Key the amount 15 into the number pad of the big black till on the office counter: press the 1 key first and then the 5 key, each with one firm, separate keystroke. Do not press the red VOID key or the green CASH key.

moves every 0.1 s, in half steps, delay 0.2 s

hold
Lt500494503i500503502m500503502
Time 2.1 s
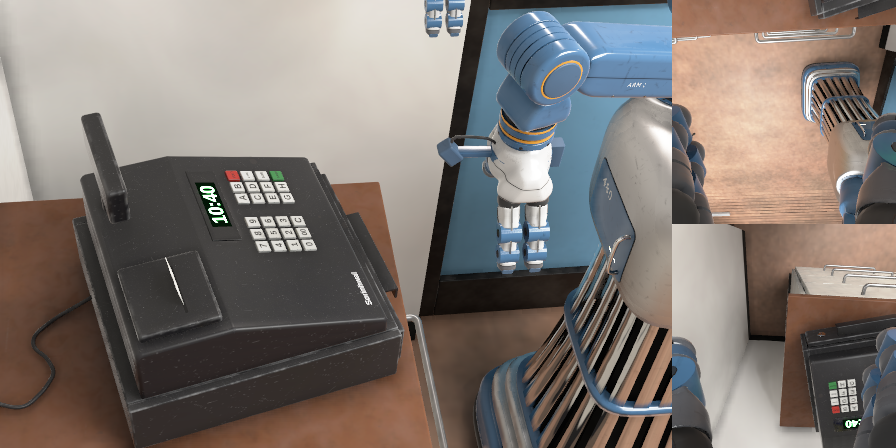C548 R548748585500600500513500401114t500428616i515570617m485570617e615699623 L561732464500600500487500599115t500572616i515429617m485429617e623710495

Lt500476508i499515506m500515506
Lt500451507i498531508m500531508
Lt500431495i497540506m500540506
Lt500435484i498538503m499538503
hold
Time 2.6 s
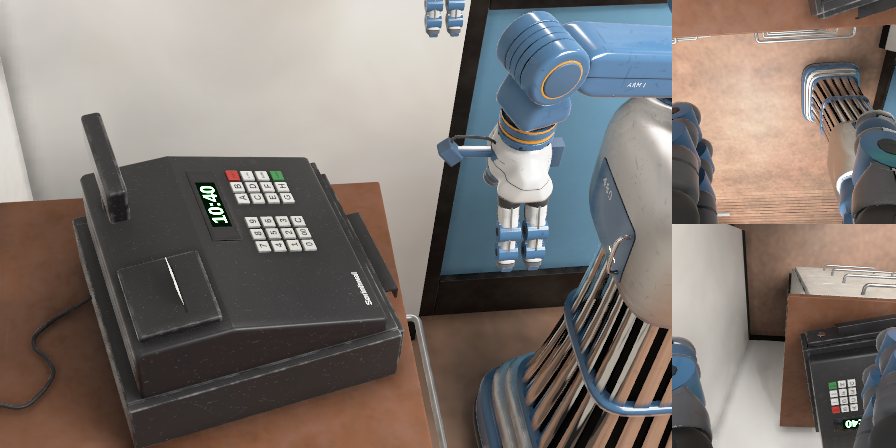C548 R548748585500600500513500401114t500428616i515570617m485570617e615699623 L561732463500600500487500599079t500546624i514444623m485444623e623710495

Lt500480489i499509500m500509500
Lt500494496i500504499m500505499
Li501507494m500507494
Lt500504503i502504484m500504484
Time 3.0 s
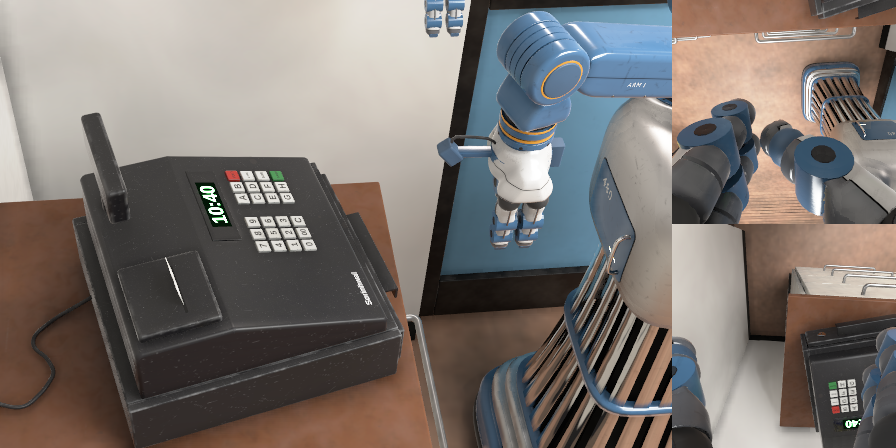C548 R548748585500600500513500401114t500428616i515570617m485570617e615699623 L561732463500600500487500599000t500494609i512472625m484472625e623710495

Lt500506504i503499473m500499473
Lt500506504i502496476m500495476
Lt500503502i501493484m500493483
Lt500503502i500494492m500494492
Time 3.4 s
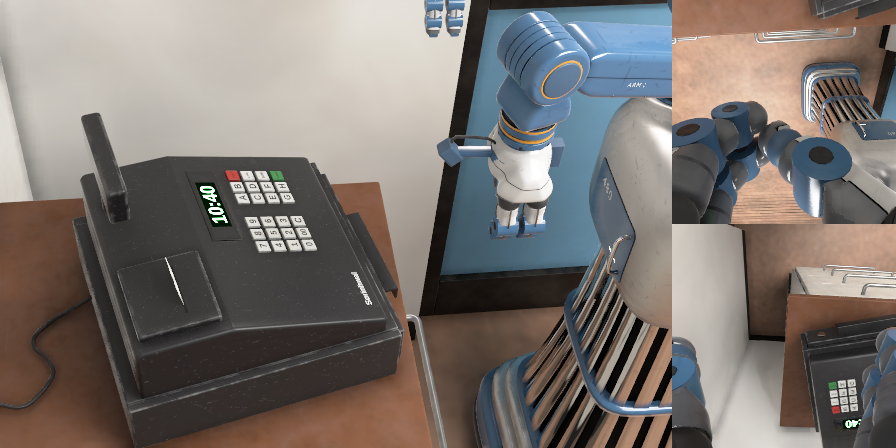C548 R548748585500600500513500401114t500428616i515570617m485570617e615699623 L561732463500600500487500599000t500497612i515479608m484480608e623710495

hold
Li500497498m500497498
L491508510499500503500
L474524522498500507500
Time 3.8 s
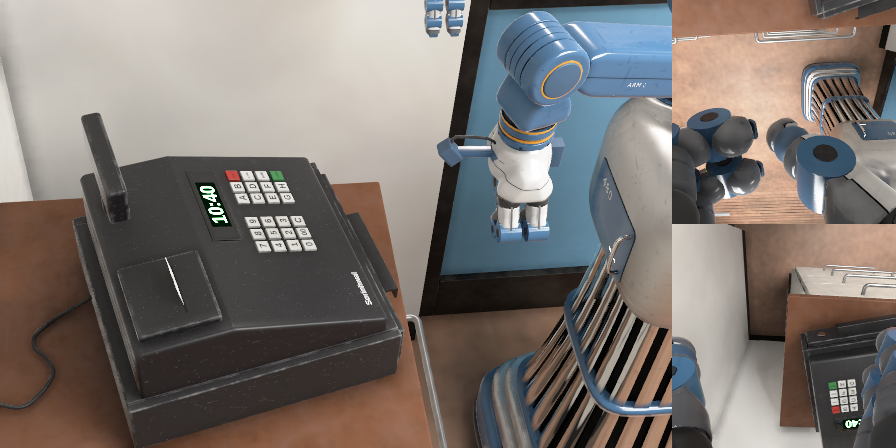C548 R548748585500600500513500401114t500428616i515570617m485570617e615699623 L561732463500600500487500599005t500501614i515473596m484474596e623710495

L456540536496500512500
L443550547495500515500
L437556553495500517500
L435558554495500517500
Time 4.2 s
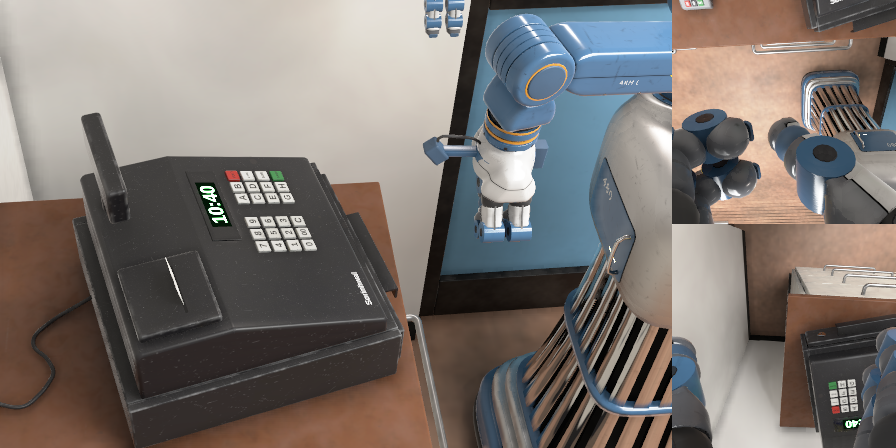C548 R548748585500600500513500401114t500428616i515570617m485570617e615699623 L553739469493600498487501599006t500501614i515472595m484472595e626706499

L436560551494500517500
L436560551494500519500
R503498501 L436560551496500518500
L434560552495500517500
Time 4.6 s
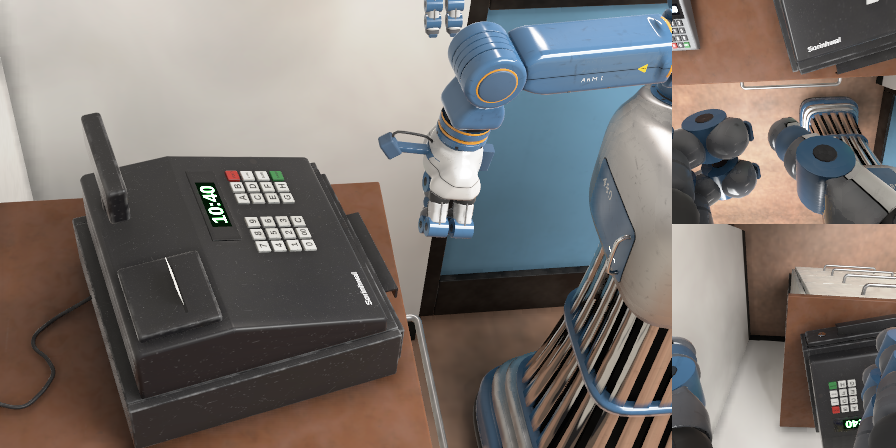C548 R548748585500600500513500401114t500428616i515570617m485570617e615699623 L539752481481598494486504599006t500501614i515472595m484472595e624706503

L434560552494500517500
L436562551494500517500
L437562549494500517500
L436564547494498519500
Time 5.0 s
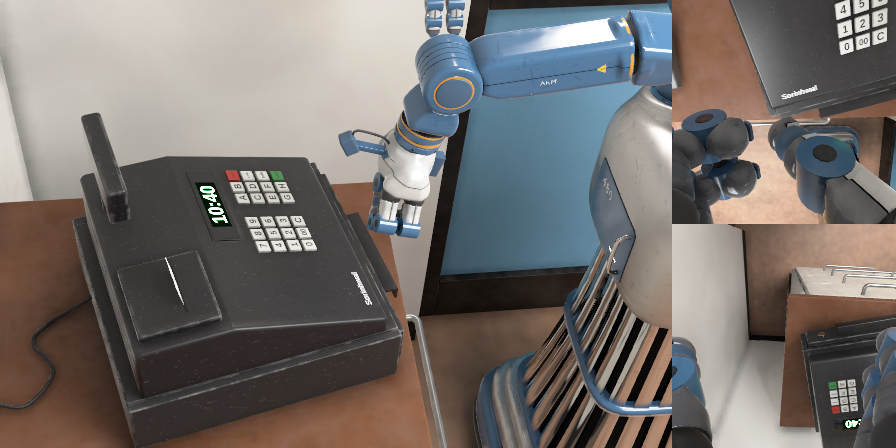C548 R548748585500600500513500401114t500428616i515570617m485570617e615699623 L524766493469594490486506599006t500501614i515472595m484472595e617710509

L438562546496500518500
L443560542495500515500
L452550533496500512500
L466538523498500511500
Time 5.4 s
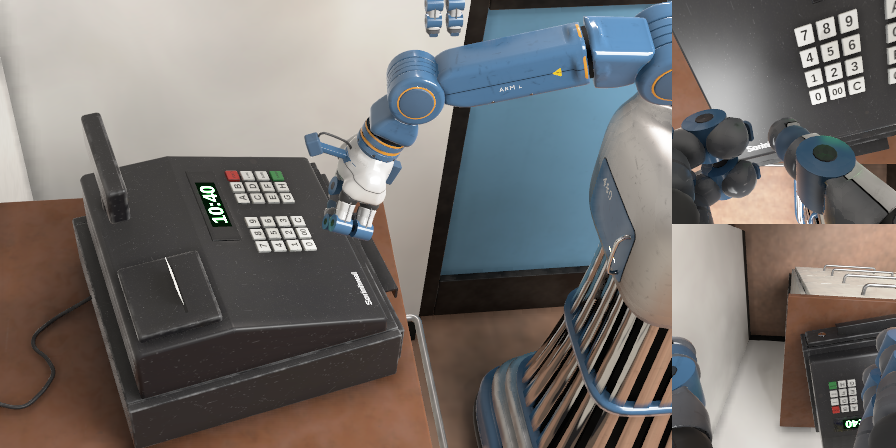C548 R548748585500600500513500401114t500428616i515570617m485570617e615699623 L510780504457589487485508599006t500501614i515472595m484472595e608717516

L480522514
L494508507499500503500
hold
hold
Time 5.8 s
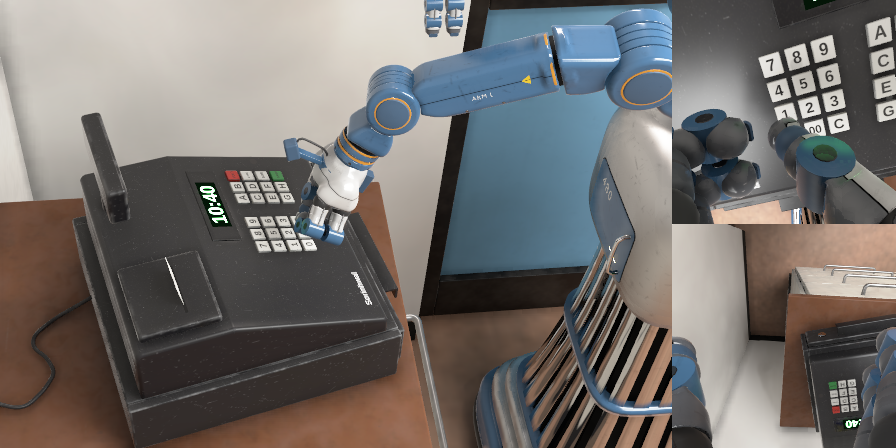C548 R548748585500600500513500401114t500428616i515570617m485570617e615699623 L504787509452586485484508598006t500501614i515472595m484472595e605722519

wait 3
L502498499
hold
hold
L499502498
L499520496
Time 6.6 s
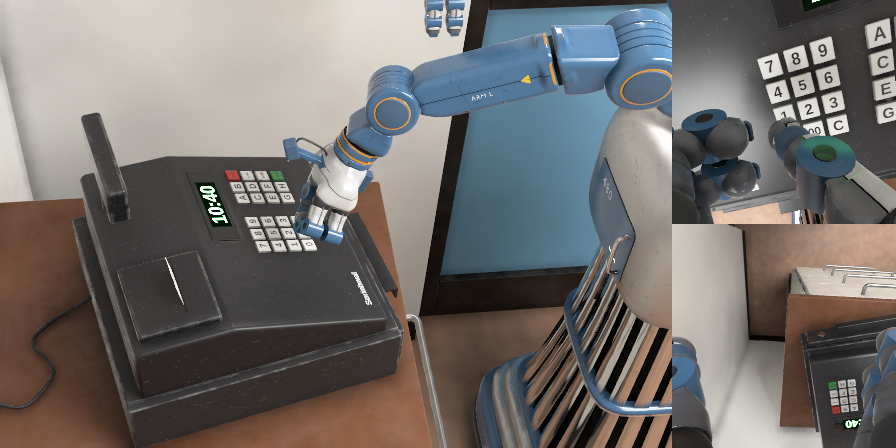C548 R548748585500600500513500401114t500428616i515570617m485570617e615699623 L504787508452586485484509598006t500501614i515472595m484472595e605721519

L496540495
L494540496
L494528496
L497522497
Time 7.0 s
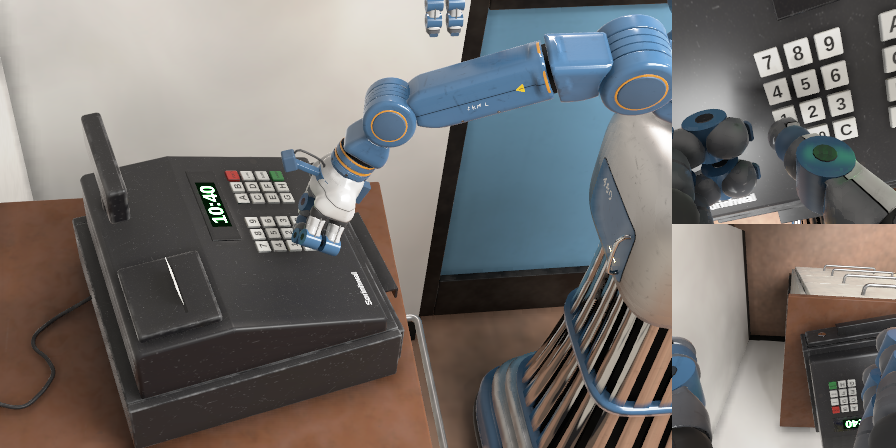C548 R548748585500600500513500401114t500428616i515570617m485570617e615699623 L503794508452586485484509598006t500501614i515472595m484472595e603725519

L497516497
L497510499
hold
hold
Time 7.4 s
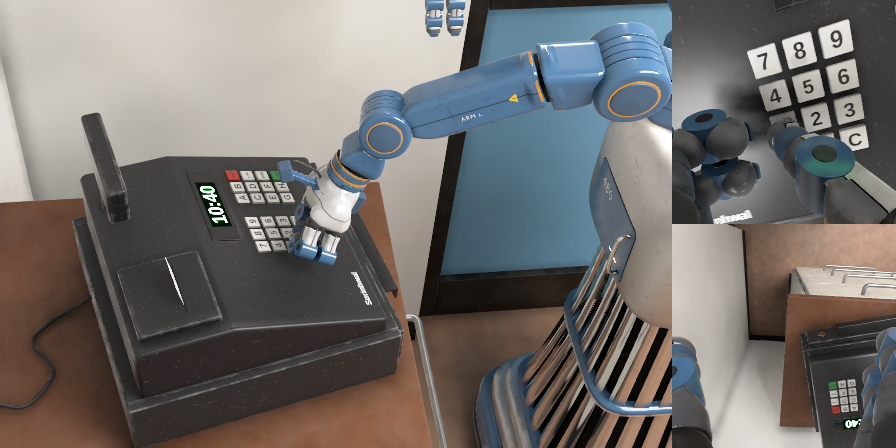C548 R548748585500600500513500401114t500428616i515570617m485570617e615699623 L502797507451586485484508598006t500500614i515472595m484472595e602727519

hold
L504494499
L504480500
L493472509
L478470517
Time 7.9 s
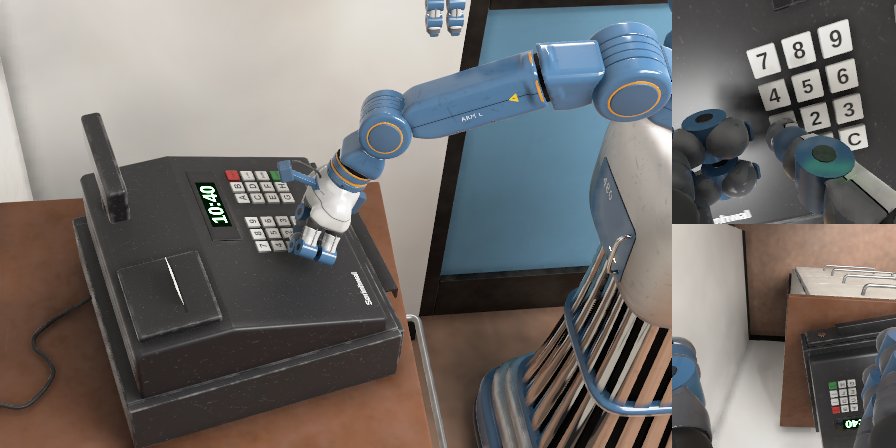C548 R548748585500600500513500401114t500428616i515570617m485570617e615699623 L502796507452586485484508598006t500501614i515472595m484472595e603725519

L468482518
L469500514
L479512506
L489518500
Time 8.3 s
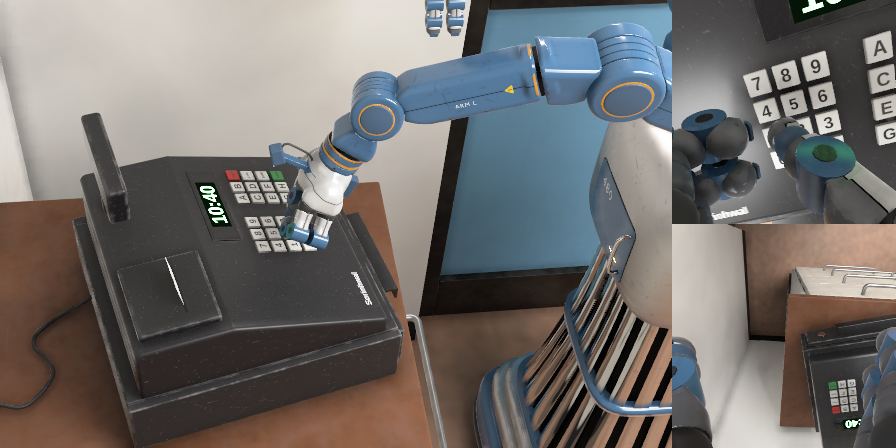C548 R548748585500600500513500401114t500428616i515570617m485570617e615699623 L496792511452586485484509598006t500501614i515472595m484472595e599732521

L496518500
L496514500
L497510499
hold
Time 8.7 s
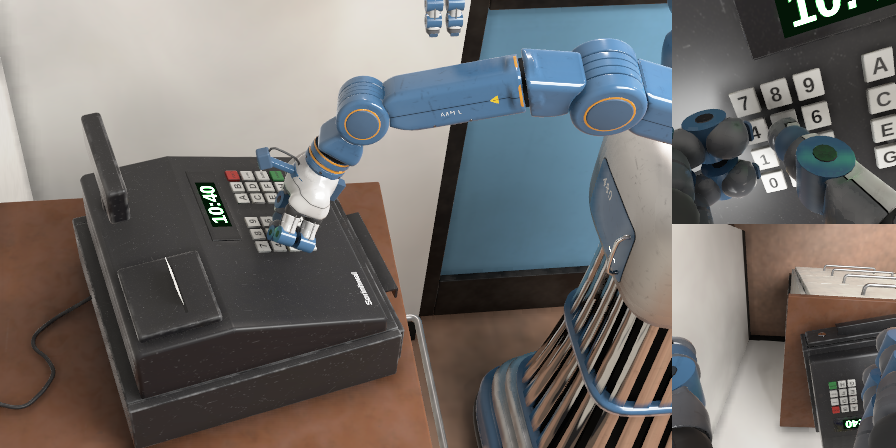C548 R548748585500600500513500401114t500428616i515570617m485570617e615699623 L495795511452586485484509598006t500501614i515472595m484472595e597736521

hold
L504490499
L513468501t500502501
L529444509
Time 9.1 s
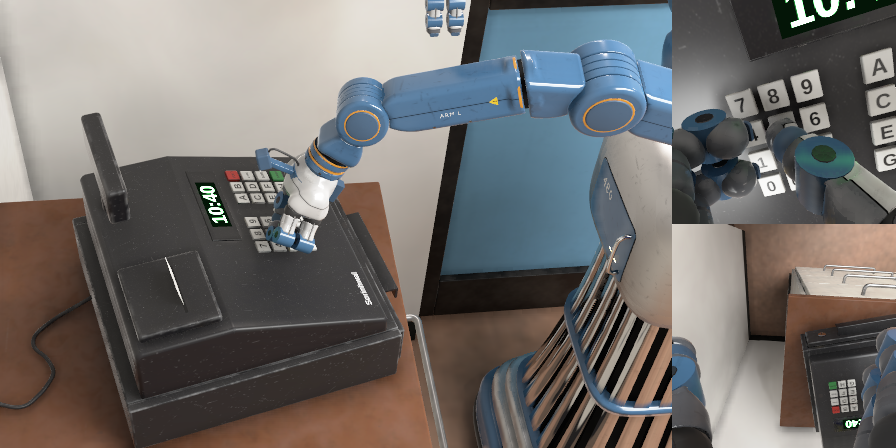C548 R548748585500600500513500401114t500428616i515570617m485570617e615699623 L495794511452586485484508598005t500500614i515472595m484472595e597735521

L547426512
L568422516
L580430515e572404493
L573450512
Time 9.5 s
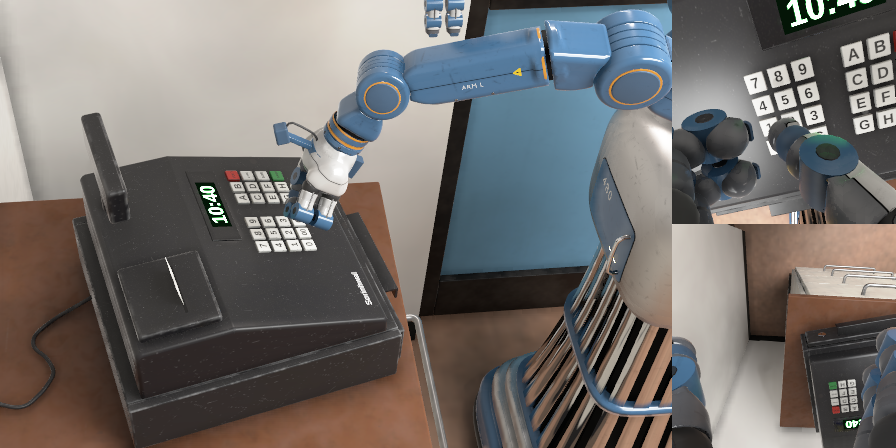C548 R548748585500600500513500401114t500428616i515570617m485570617e615699623 L505780513451586485484509598007t500501614i515472595m484472595e607718522

L555470510t500499500
L530486506
hold
hold
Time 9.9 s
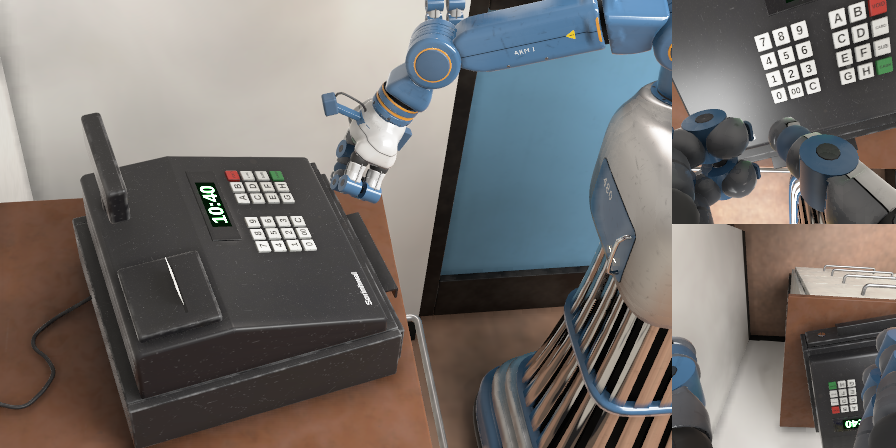C548 R548748585500600500513500401114t500428616i515570617m485570617e615699623 L517772515451586485484508598006t500501615i515472595m484472595e618706520

hold
Lt500501500
Lt500510505i500497507m500497507
Lt500533510i500486519m500485520
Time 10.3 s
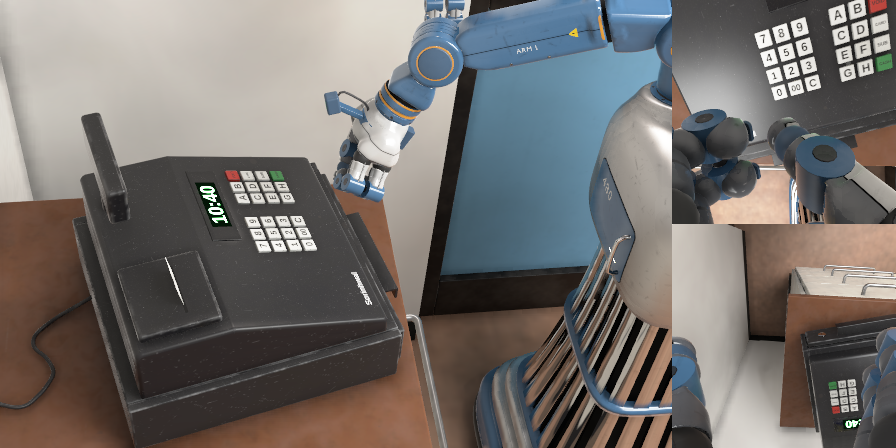C548 R548748585500600500513500401114t500428616i515570617m485570617e615699623 L517772515452586485484508598006t500501614i515472595m484472595e618706520

Lt500553507i500468523m500468523
Lt500561499i500462517m500462517
Li500470507
hold
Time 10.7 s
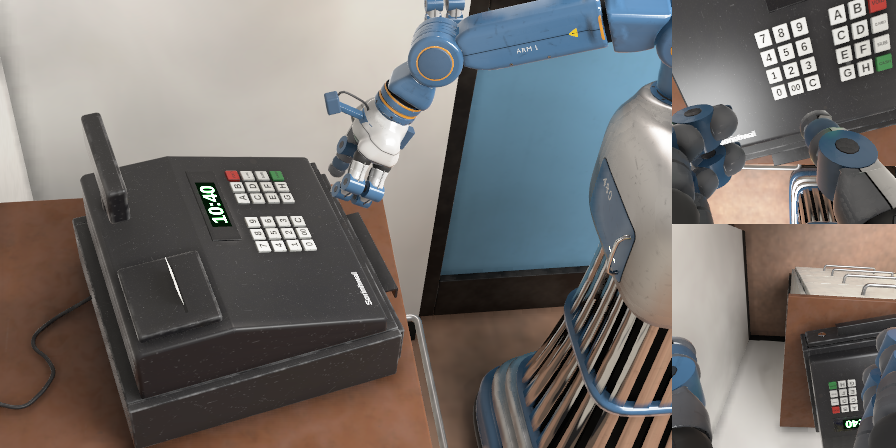C548 R548748585500600500513500401114t500428616i515570617m485570617e615699623 L517773515452586485484509598070t500541624i515448618m484449618e618706520

Lt500515494i500492498m501492499
Lm501496499
hold
hold
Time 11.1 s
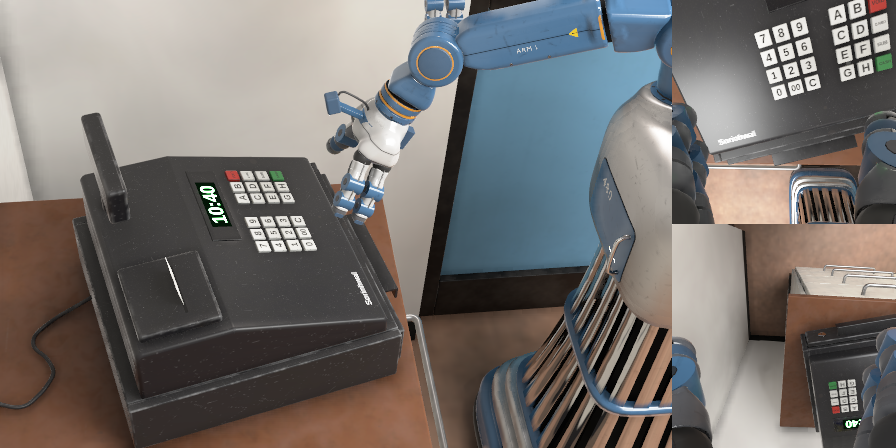C548 R548748585500600500513500401114t500428616i515570617m485570617e615699623 L517773515452586485484509598115t500570617i515431618m485430618e618706520

hold
hold
hold
hold
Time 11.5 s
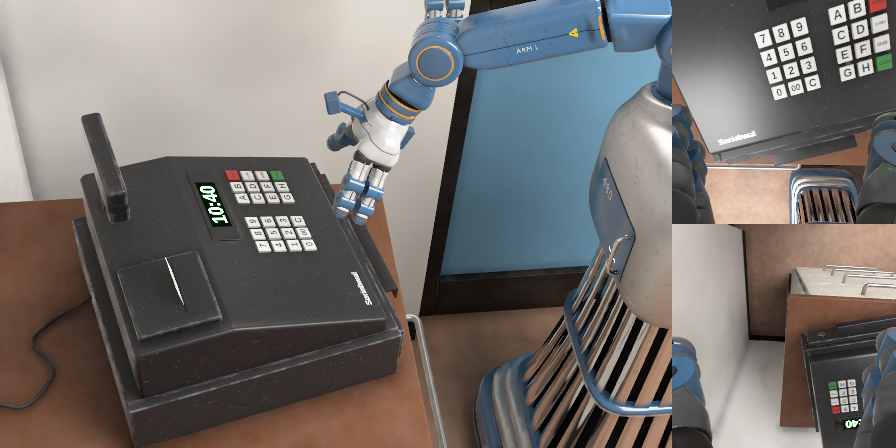C548 R548748585500600500513500401114t500428616i515570617m485570617e615699623 L517773515452586485484509598115t500572616i515430618m485430618e618706520

hold
hold
hold
hold
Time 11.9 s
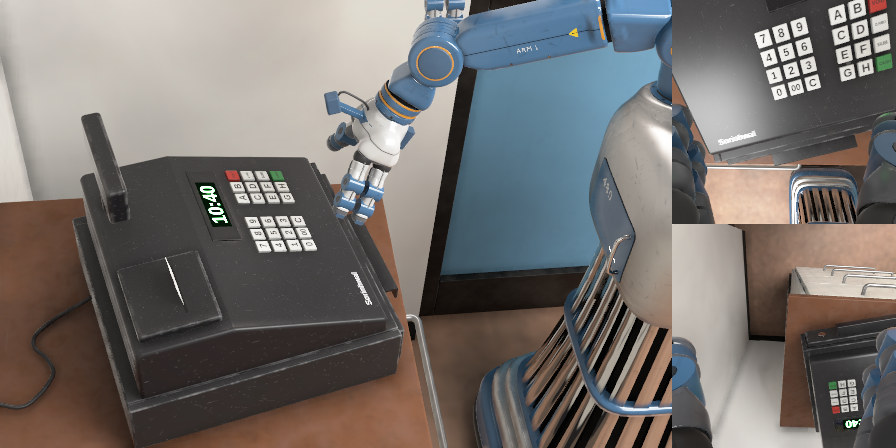C548 R548748585500600500513500401114t500428616i515570617m485570617e615699623 L517773515452586485484509598115t500572616i515430618m485430618e618706520

done
